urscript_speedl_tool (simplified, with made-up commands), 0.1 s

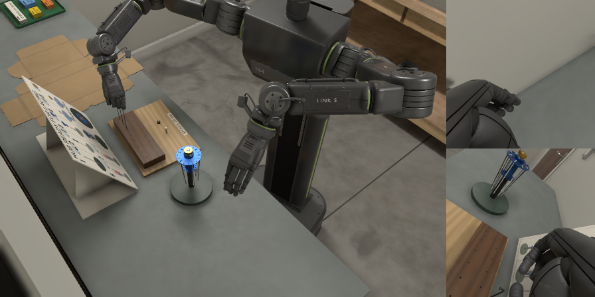R -330 992 1036, 0 100 0, 36 0 -93, 6, tips 14 26 91, 15 52 91, 6 37 62, -9 34 55, -18 33 50. L 44 808 613, 0 100 0, 60 0 80, 81, tips 13 10 103, 18 -89 104, 3 -90 105, -11 -90 102, -24 -88 86. Base. Camera 1155, 0 76 65, 100 0 0

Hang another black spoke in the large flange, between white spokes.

right: speedl(in_tool([0.000, 0.000, 0.000, 0.00, 0.00, 0.00]), a=5)
right: rq_move(238)
right: set_thumb([0.000, 0.000, 0.000])
right: set_index([0.000, 0.000, 0.000])
right: set_middle([0.000, 0.000, 0.000])
right: set_ring([0.000, 0.000, 0.000])
right: set_little([0.000, 0.000, 0.000])
left: speedl(in_tool([0.000, 0.000, 0.000, 0.00, 0.00, 0.00]), a=5)
left: rq_move(0)
left: set_thumb([0.000, 0.000, 0.000])
left: set_index([0.000, 0.000, 0.000])
left: set_middle([0.000, 0.000, 0.000])
left: set_ring([0.000, 0.000, 0.000])
left: set_little([0.000, 0.000, 0.000])
set_base([0.000, 0.000, 0.00])
